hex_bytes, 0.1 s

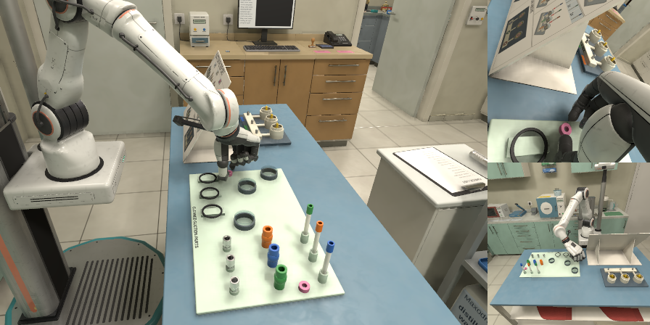R -22 526 802, 0 100 0, 35 0 94, 14, tips 25 41 155, 24 93 157, 9 62 105, -14 57 93, -30 55 84. Base. Camera 541, 2 52 86, 100 -4 0

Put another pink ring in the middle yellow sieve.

80480282A800800800E50800800800800800800800800800800800800800800800800800800
